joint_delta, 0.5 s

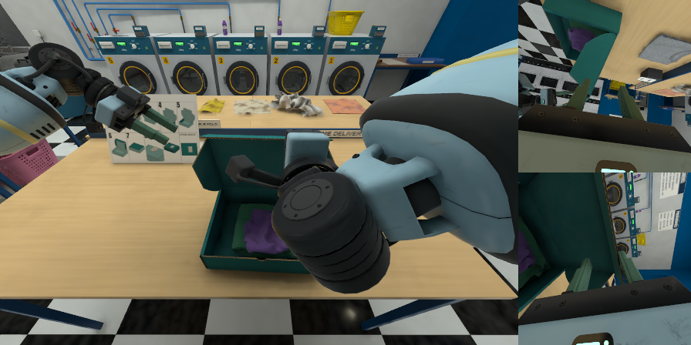R joints 156 16 -111 138 -131 95 37, 463 -62 322, 95 -3 -31, 31 -1 95, 50. L joints 114 48 -69 75 -52 85 -59, 577 228 299, -1 -76 -65, 100 0 -1, 50. Torso joints 420. Base. Head 0 42. Camera 191 0 514, 74 0 -67, 0 -100 0

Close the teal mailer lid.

R488559529536497519462505 L498500500500500500499500 T501 B500500500
